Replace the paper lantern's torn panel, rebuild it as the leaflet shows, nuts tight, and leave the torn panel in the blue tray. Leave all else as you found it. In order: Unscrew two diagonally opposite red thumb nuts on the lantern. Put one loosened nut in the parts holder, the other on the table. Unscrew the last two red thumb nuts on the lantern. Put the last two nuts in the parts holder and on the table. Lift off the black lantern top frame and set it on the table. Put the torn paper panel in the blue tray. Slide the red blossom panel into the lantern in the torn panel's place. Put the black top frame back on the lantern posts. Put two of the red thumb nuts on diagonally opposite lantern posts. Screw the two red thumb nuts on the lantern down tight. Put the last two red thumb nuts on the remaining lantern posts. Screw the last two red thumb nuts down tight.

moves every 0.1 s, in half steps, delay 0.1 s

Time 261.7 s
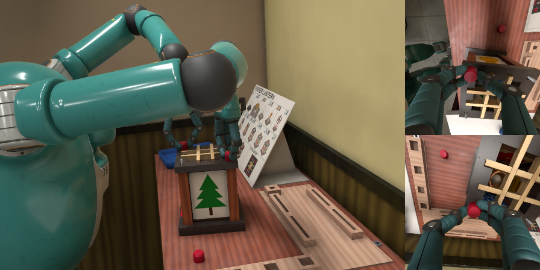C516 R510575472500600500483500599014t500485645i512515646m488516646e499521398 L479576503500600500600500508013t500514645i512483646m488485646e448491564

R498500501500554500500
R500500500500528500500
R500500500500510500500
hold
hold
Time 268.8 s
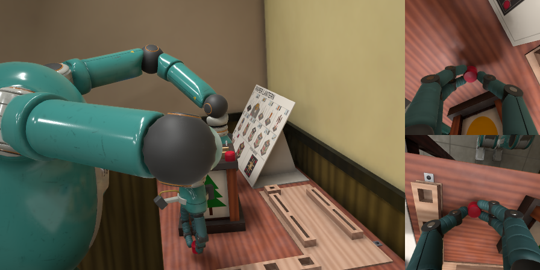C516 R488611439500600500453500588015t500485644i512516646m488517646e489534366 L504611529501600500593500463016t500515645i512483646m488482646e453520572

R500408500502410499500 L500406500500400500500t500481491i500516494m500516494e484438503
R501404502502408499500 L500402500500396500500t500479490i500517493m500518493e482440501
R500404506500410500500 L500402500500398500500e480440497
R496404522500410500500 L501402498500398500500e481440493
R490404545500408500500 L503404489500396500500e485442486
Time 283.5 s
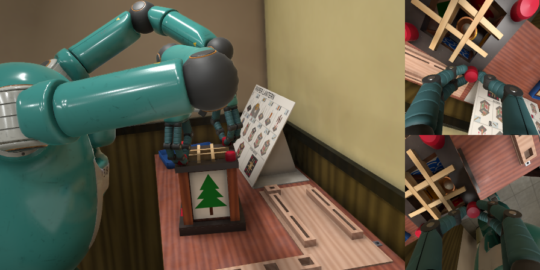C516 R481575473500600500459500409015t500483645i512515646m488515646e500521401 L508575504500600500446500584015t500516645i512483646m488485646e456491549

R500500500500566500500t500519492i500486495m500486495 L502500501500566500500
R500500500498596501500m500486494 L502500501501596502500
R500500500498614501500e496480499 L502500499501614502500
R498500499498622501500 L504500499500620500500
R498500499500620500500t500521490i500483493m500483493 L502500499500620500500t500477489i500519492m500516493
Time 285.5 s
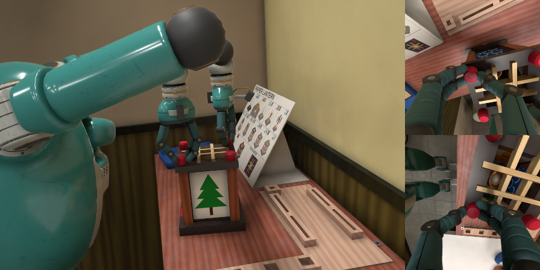C516 R480575474500600500600500508015t500482645i512514646m488516646e496504401 L508575503500600501452501412014t500516645i512483646m488484646e460511559

R500500500498608501500t500499500i500501500m500501500 L498502501499606502500t500501500i500499500m500499500
R500502500500582500500t500498500i500502500m500502500e494482502 L500502500501584502500t500502500i500498500m500498500
R500502500t500497500i500503500m500503500 Lt500503499i500497500m500497500
R499500498500486500500t500495500i500507500m500505500 L499500498500486500500t500506500i500495500m500494500
R499496498500440500500i500507500m500505500 L501498498500438500500t500506500m500493500e499486496
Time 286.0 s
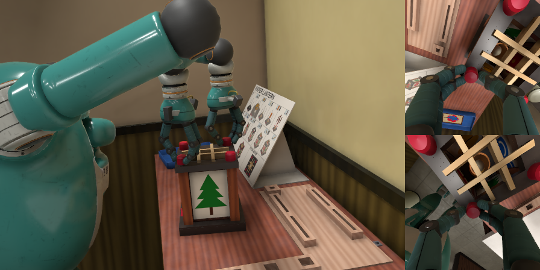C516 R480575474500600500590500457024t500478645i512518646m488520646e495501402 L508575503500600500414500448023t500520645i512479647m488480647e460514559

R499494498500404500500 L502496499500404500500
R499494498502384499500 L502494499500384500500m500498500
R498496499502378499500e505516494 L502494501499380498500
R499496498500380500500 L502496501499380498500m500501500
R502498499500380500500 L502498501500378500500e498480492
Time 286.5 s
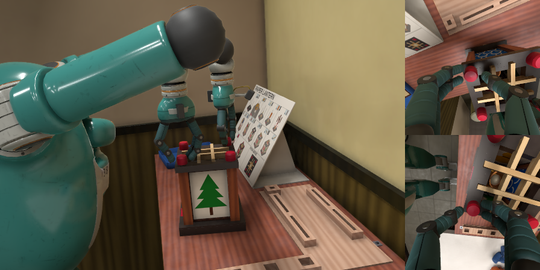C516 R480573473500600500585500553031t500476645i512523646m488524646e496505400 L508574503500600500498500400031t500525645i512476647m488476647e459509559

R502500499501380502500 L502500501500378500500
R502500499502380501500 L502500499500380500500
R502500499502380499500e503516497 L502500501500380500500
R502500499502378499500 L501500502500380500500
R502500499502378499500 L501498502499380498500
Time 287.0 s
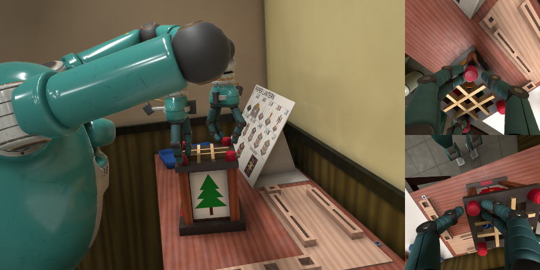C516 R481573473500600500490500600031t500476645i512523646m488524646e497511400 L509574503500600500589500454031t500525645i512476647m488477646e459505557

R502502499500378500500e505518503 L501502502500378500500e496476493
R502500501502380499500 L501500502500378500500
R501500504502380499500 L501498502500378500500
R501500502502378499500e503514503 L499498502500380500500
R501500502499378498500 L499500502500380500500
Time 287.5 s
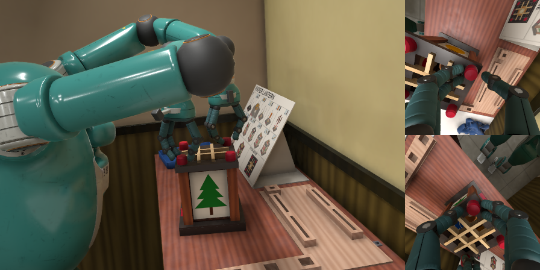C516 R481574473500600500406500535031t500476645i512523646m488524646e499516400 L509574504500600500580500560031t500525645i512476647m488477646e458499555

R501500502502380499500 L498500501500380500500
R499502502502378499500 L498502501500378500500e494474485
R501502502502378499500t500505500i500495500m500495500 L498502501500378500500t500495500i500506500m500505500
R499502502502380499500e501510504 L498502501501382498500
R498504501500394500500t500505500 L498504501500394500500m500505500
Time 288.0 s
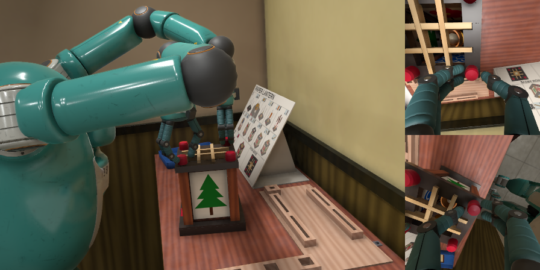C516 R481574474500600500427500432025t500479645i512520646m488521646e499520401 L508574504500600500482500598024t500521645i512480647m488480647e456493551

R498504501500416500500t500505500i500495500m500495500 L498504501500416500500t500495500i500506500m500505500
R501504502500446500500t500505500i500495500m500495500 L500502500500446500500i500506500m500505500
R501502502502476499500t500499500i500499500m500499500 L500502500500476500500t500498500i500501500m500505500
Rt500509496i500492497m500493497 Lt500495498i500504498m500503499
Rt500520491i500484494m500485494 Lt500484494i500512495m500511496
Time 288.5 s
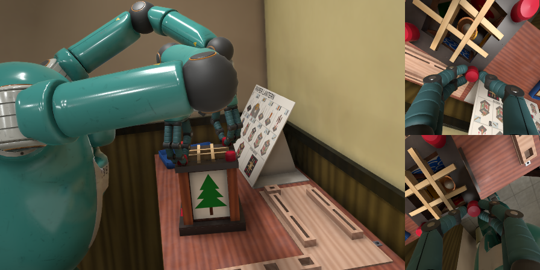C516 R481574474500600500463500407019t500482645i512518647m488518646e500522401 L508575504500600500442500582018t500519646i512483647m488484647e456491549

Rt500527486i500478491m500479491 Lt500475488i500520492m500518492
R500500500500514500500i500479491 L500500500500514500500t500480491i500516494m500514494
R500500500498538501500t500525487i500479491m500479491 L502500499500538500500i500517494m500514494
R502500499498568501500 L502498499500568500500i500516494
R502500499499596498500i500479491 L502498499500596500500
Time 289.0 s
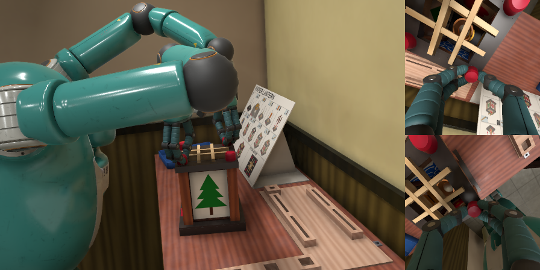C516 R481575474500600500439500421015t500485644i512516646m488516646e500522401 L508575504500600500466500594015t500517645i512485646m488485646e456492551

R502498499499614498500e497480497 L502498499500614500500
R502498499500620500500 L499500498500618500500
R500500500500620500500 L499500498500620500500
R500500500498620501500e498482499 L499500498502620499500
R500500500498620501500 L499500498502622499500t500478489i500518493m500515494
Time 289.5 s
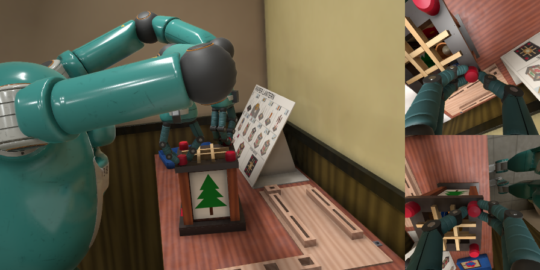C516 R481575473500600500401500516014t500485644i512516646m488516646e499517401 L509575504500600500567500574015t500517645i512485646m488485646e458499555

R500500500500622500500 L499500498501622502500t500475488i500520492m500517493e504516507
R500500500500620500500 L499500498501620502500t500473486i500522491m500519492
R498500501500622500500e496480499 L498500499500622500500
R499500502498622501500 L498498499500622500500
R499500502498622501500 L498500499500620500500i500521491
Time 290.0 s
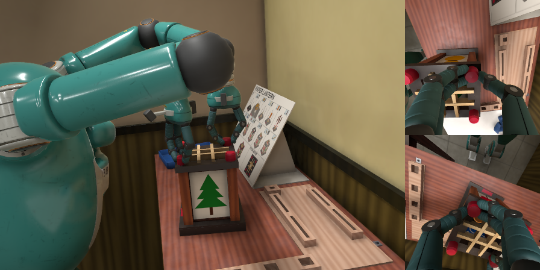C516 R481575473500600500471500596014t500484645i512516646m488516645e498513400 L509575503500600500596500472014t500517645i512485646m488486646e459504557

R499500502498620501500 L498500499500620500500
R499500502500622500500e494478502 L498500499500622500500
R501500502500622500500 L498500499501622502500
R501500502498622501500 L498500501501622502500
R501500502498622501500 L498500501498620501500e500510506
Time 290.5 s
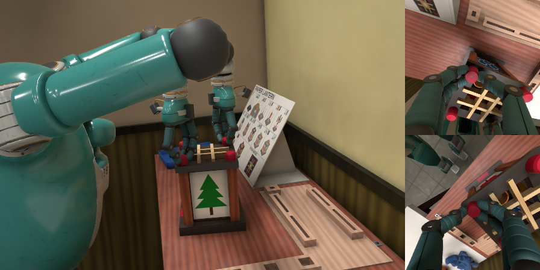C516 R480575473500600500573500568014t500484645i512516646m488515645e497508400 L508575503500600501517501401014t500517645i512485646m488486646e460510558

R501500504498620499500 L498500501498620501500
R501500504498620499500t500514494i500489496m500490496e493476506 L498500501500620500500t500486494i500511496m500510496
R501500502498622501500t500501500i500500501m500499500 L498500501501620502500t500501500i500501500m500501500
R502500501500610500500t500499500i500502500m500501500 L498500501501608502500t500502500i500499500m500499500
R501500502500584500500t500498500i500503500m500503500 L500500500500584500500t500503500i500498500m500498500
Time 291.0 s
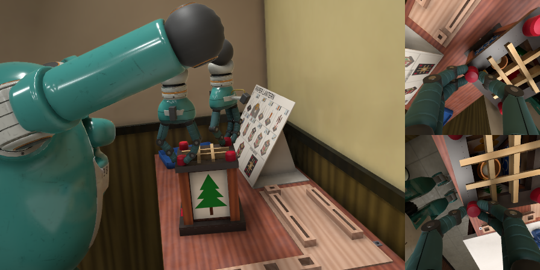C516 R480575473500600500595500467018t500482645i512516647m488517646e495503401 L508575504500600500422500438017t500519645i512484647m488485646e460513559

R500500500500540500500t500497500i500504500m500504500 L500500500t500503500i500497500m500496500
R500500500500486500500t500496500i500506500m500505500 L500500500500486500500t500505500i500494500m500493500
R500498500500438500500t500495500i500505500m500505501e502504499 L500498500500438500500i500493500m500492500
R500496500500404500500 L499496498500404500500m500495500
R500496500500386500500 L501496498500386500500i500498500e498480494
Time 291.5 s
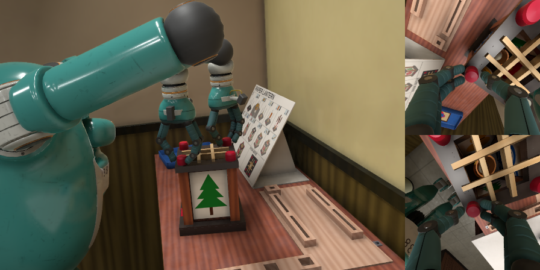C516 R480574473500600500599500489029t500476645i512523646m488523646e496504401 L508575503500600500437500423030t500524645i512476647m488477646e460512559

R499496498501380502500 L501496498500380500500
R501498498502380501500e505518494 L502498499499380498500
R504498499502380499500 L502498501499378498500
R502500499502378499500 L502500501500378500500
R500502500502380499500 L502500501500380500500e498482492
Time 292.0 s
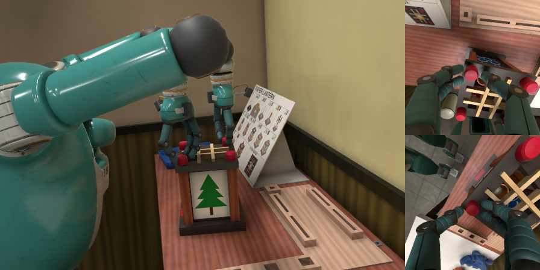C516 R481574473500600500554500584031t500475645i512523646m488523647e497509400 L508574503500600500542500409031t500524645i512476647m488476646e459508558

R502500499502380499500 L502498499499380498500
R502498499500380500500e502512499 L501498502499380498500
R502500499500380500500 L501502502500380500500
R502500501502378499500 L501500504500378500500
R502502501502378499500 L501502502500380500500e497478490
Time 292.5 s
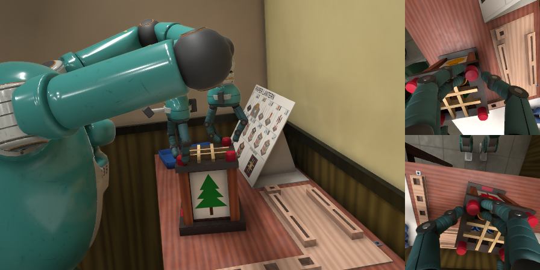C516 R481574473500600500448500586031t500475645i512523646m488523647e498514400 L509574504500600500600500498031t500524645i512476647m488476646e458503556

R501500502502380499500e503512503 L501498502500380500500
R501500502500380500500 L498500501500380500500
R501498502502380499500 L499500502499380498500
R501500502502380499500 L499502502499380498500
R501502502502380499500e504512505 L498500501500378500500
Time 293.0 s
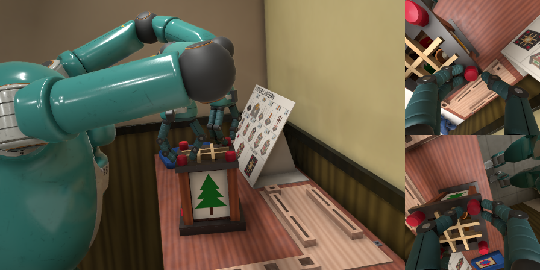C516 R481574473500600500400500492031t500475645i512523646m488523647e499519400 L509575504500600500547500588031t500524645i512476647m488476646e457497554

R499502502502378499500t500505500i500495500m500495500 L498500499500378500500t500495500i500505500m500505500e495474483
R498504501499380498500 L498502501500380500500
R499502502501392498500m500495500 L498500501499394498500t500495500i500505500
R499506502500416500500t500505500i500495500m500495500 L498506501500418500500t500495500i500505500m500505500
R500504500500448500500t500505500i500500501m500499500 L500504500500448500500t500495500i500505500m500505500
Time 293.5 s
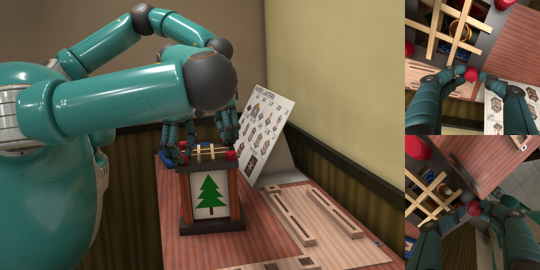C516 R481575474500600500452500412021t500481645i512519647m488518647e500522402 L508575504500600500452500588020t500519645i512482647m488481647e456491550

R502502499500476500500i500501500m500501500 L500502500500476500500t500495500i500501500
Rt500504499i500495499m500496499 L501502502500494500500t500495498i500504499m500503499
Rt500514494i500487495m500487496 Lt500485493i500512495m500511495
Rt500523488i500479492m500479492 Lt500477488i500520492m500519492
R502500499500514500500t500526485i500478490m500477490 L501500502500512500500t500476487i500520491m500519491
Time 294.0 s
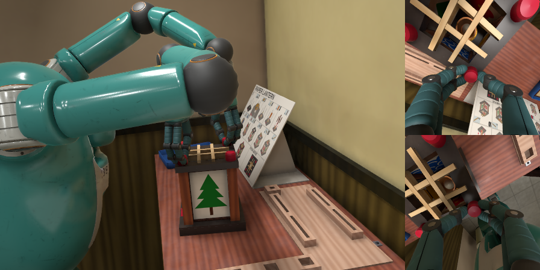C516 R481575474500600500462500407015t500484645i512517646m488516646e500523402 L508575504500600500442500582015t500515645i512484646m488484646e456491549

R502498501500538500500i500479491 L502498501500536500500t500483492i500515494m500514495
R503498503500568500500t500526486 L502498501500568500500
R504498501500598500500t500523488i500482493m500480492e497482497 L502498501500596500500
R504498501500616500500t500525487i500480492m500478491 L502498501500614500500
R504498501499622498500 L504498499500620500500
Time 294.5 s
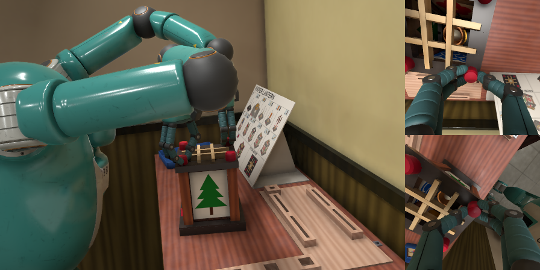C516 R481575474499600500412499452014t500485644i512516646m488516646e500521401 L508575504500600500507500600014t500515645i512484646m488484646e457495553

R504498501499622498500 L504498499502622501500
R504498501500622500500i500479491e497482497 L501498498502622499500t500481491i500515494m500515494e506518507
R504498499500622500500 L501498498500620500500t500479489i500518493m500517493
R502498499499622498500 L501498498501620502500t500482492i500514495m500513495
R502498499498622499500 L499498496501620502500t500480490i500516494m500515494
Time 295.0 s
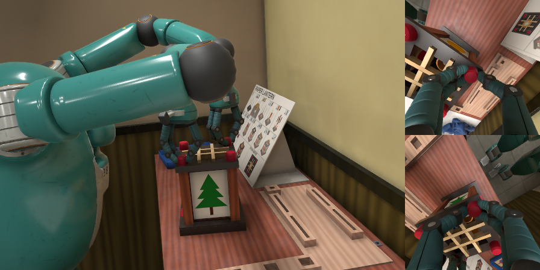C516 R482575473500600500418500558014t500485644i512516646m488515646e499517400 L509575504500600500593500538014t500515645i512484646m488484646e458502556

R502498499498620501500e496478499 L499498496500620500500t500481491i500515494m500514494
R502498499500622500500 L499500496500622500500t500478489i500517493m500516493
R500498500499622498500 L497498497500620500500t500476487i500519491m500518492e503512503
R498498501498622499500 L496498495501620502500t500475486i500520491m500519492
R498498501498622501500 L494498495501620502500
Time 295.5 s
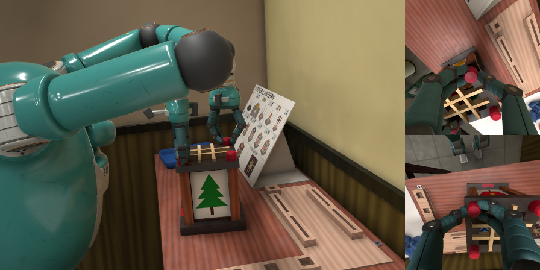C516 R481575473500600500515500599014t500485645i512516646m488515646e498512400 L509576503500600500575500434014t500515645i512485646m488484646e459506557

R498498501498622501500e494478502 L495498497500620500500
R498498501498622501500 L495498497498622501500
R498500501498622501500 L493498498498622501500
R498500501498622501500 L496498499501622502500
R498498501498622501500t500514494i500490496m500489496e493476506 L496498499501622502500t500487494i500511496m500510496e501508504
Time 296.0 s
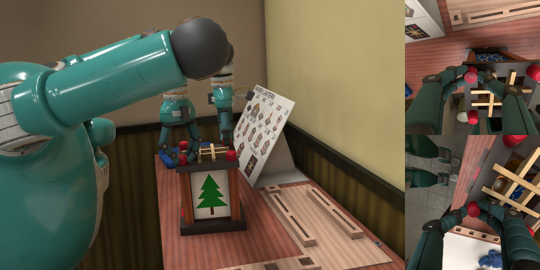C516 R481575473500600500595500530014t500484645i512516646m488515646e497508400 L508576503500600500474500404013t500515644i512484646m488484646e460511559

R498498501498622501500t500501500i500500501m500499500 L496498499500620500500t500501500i500501500m500501500
R498500501498608501500t500499500i500501500m500501500 L496498501500608500500t500502500i500499500m500499500
R498500501498584501500t500498500i500503500m500502500 L496500501501586502500t500503500i500498500m500498500
Rt500497499i500504499m500503499 L498500499499540502500t500503500i500497500m500497500
R499500498500488500500t500494500i500506500m500506500 L499498498498486501500t500505500i500496499m500494500
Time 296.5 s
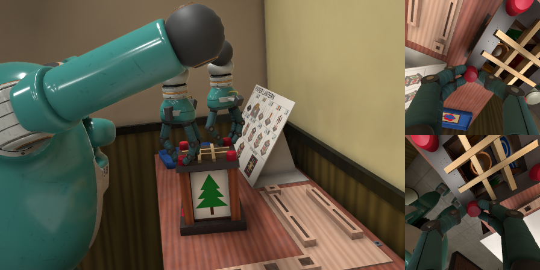C516 R480575473500600500587500451020t500481645i512519646m488518646e496504401 L508575504500600500412500453020t500519645i512480647m488482646e460514560

R499498498502440499500i500506500m500507500 L501498498499438498500t500505500i500496499m500493500
R502496499502404499500e503510495 L503496497500404500500i500496500m500493500
R502496499502386499500t500498500i500501500m500502500 L504496499500386500500t500503501i500498501m500498501
R502496501500380500500 L502496499500380500500e498478492
R502498499500380500500 L500500500500380500500
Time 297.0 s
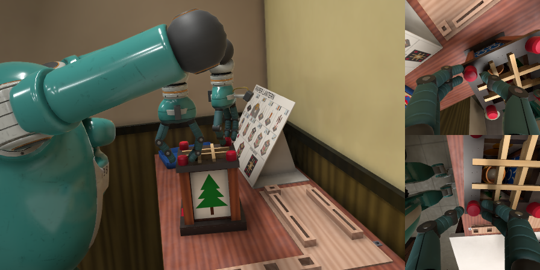C516 R481574473500600500595500532031t500476645i512524646m488524646e497507400 L508575503500600500476500403032t500524645i512476647m488475647e460510559

R502498499502378499500 L502498501500380500500m500501500
R501498498502380499500e503514497 L502498501502380499500
R502500499500380500500 L502500501502380499500
R502500499500380500500 L502500501499380498500e496478493
R502500501502380499500 L501500502499380498500
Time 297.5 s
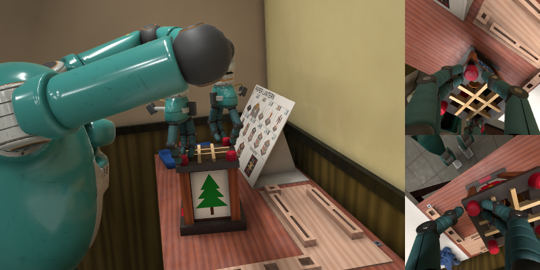C516 R481574473500600500513500599031t500476645i512524646m488524646e498512400 L509575503500600500577500436032t500525646i512476647m488476647e459506557

R502498501502378499500 L501498502499380498500
R500500500500378500500e505516503 L501500502500378500500
R501500502500378500500 L501498502500378500500
R501500502500380500500 L499500502500380500500e495476491
R502500501502380499500 L499498502499380498500
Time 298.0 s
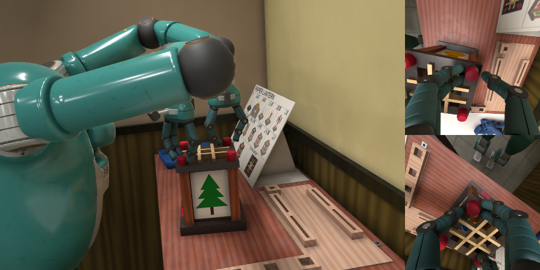C516 R481574473500600500417500556031t500476645i512524646m488524646e499517400 L509575504500600500591500540032t500525646i512476647m488476647e458501555

R501500502502378499500e501510502 L499498502499378498500
R501500502502378499500 L498500501500380500500
R501500504502380499500 L498502501500380500500
R499504502500382500500t500505500i500496500m500496500 L498504501500380500500t500494500i500506500m500506500
R498504501500380500500e502512506 L498502501499380498500
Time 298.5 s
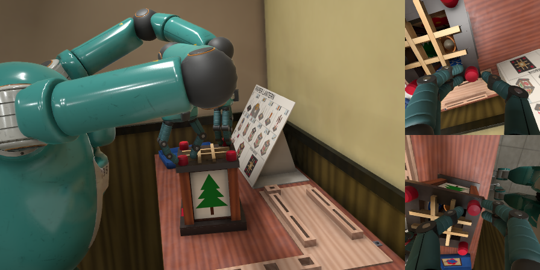C516 R482575474500600500413500450030t500476645i512523646m488523646e500521401 L508575504500600500504500600030t500524646i512477647m488477647e457495552

R499502502502392499500i500496500m500496500 L498502501499392498500t500494500i500506500m500506500
R498502501502418499500t500505500i500496500m500496500 L500502500500418500500t500494500i500506500m500506500
R500504500500446500500t500505500i500496500m500496500 L500504500500446500500t500494500i500506500m500501500
R502502499500476500500i500501500m500496500 L500502500t500499499i500506499m500501499
Rt500504498i500497499m500498499 Lt500489496i500508497m500509497
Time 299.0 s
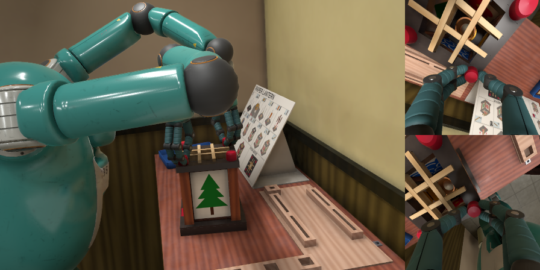C516 R481575474500600500462500408019t500483646i512519647m488518646e500524401 L508575504500600500443500582018t500518646i512484647m488481647e456491550

R500500500t500514494i500488496m500489496 L500502500500500500500t500480490i500514493m500518493
Rt500523488i500481492m500481492 Lt500479490i500515493
Rt500526486i500480491m500479491 Li500515494
R500498500499514498500t500521490i500485494m500484494 L500498500500514500500t500480491m500516494
R502498501499538498500t500518492i500487496m500486495 L501498502500538500500t500479490
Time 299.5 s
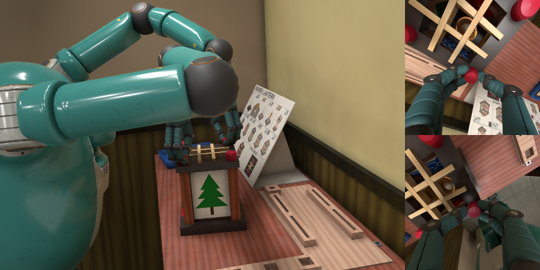C516 R481575474500600500458500409014t500485644i512516645m488516645e500524402 L508576504500600500446500584014t500516645i512485646m488484646e456491550

R502498501500568500500 L501498502501570502500i500516494m500517494
R504498501500598500500e499486496 L501500502501598502500m500517493e505516511
R504498499500604500500t500520490i500484494m500483494 L502500501501602502500t500478489i500517493m500518493
R502498499500586500500t500522489i500482493m500481493 L501500502500586500500t500475487i500519492m500519492
R502498499500570500500t500525487i500480492m500479491 L501500502500572500500t500473486i500521491m500521491
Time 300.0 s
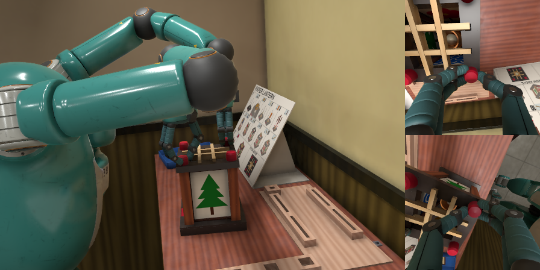C516 R482575474500600500407500464014t500485644i512516646m488517646e500521401 L509576504500600499519501598014t500516645i512485646m488484646e457496553

R502498499500564500500 L501500502502566501500t500473485i500522490
R500500500500500500500 L500500500500500500500
Rt500524487
hold
hold
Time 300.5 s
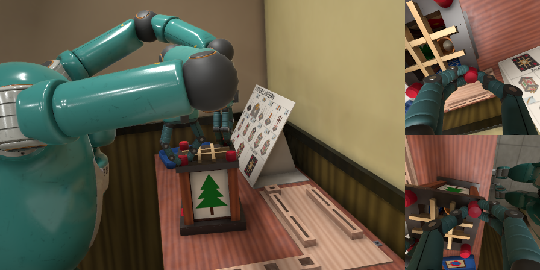C516 R482575474499600500403499475014t500486644i512517646m488517646e500522401 L509576505500600499531501595013t500515645i512486646m488484646e457497554

hold
R500500500500500500500 L500500500500502500500
R500500500499510498500 L500500500502512499500
R499500498499522498500 L500500500502522501500
R499500498501528498500 L500500500502528501500
R499500498500526500500t500522489i500482492m500481492 L500500500502528499500
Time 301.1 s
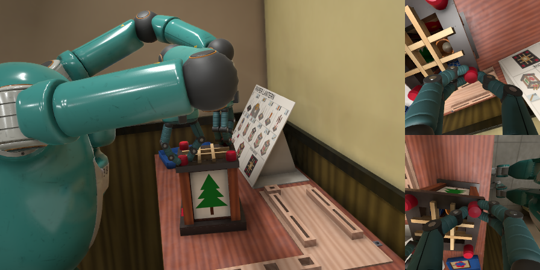C516 R482575473500600500401500486014t500486644i512516646m488517646e500521401 L509576504500600499541501591013t500515645i512486646m488484646e457498554

R500500500500516500500t500523488i500481492m500480492 L500500500502518499500
Rt500524487i500481492m500479491
hold
R500500500499502498500
hold
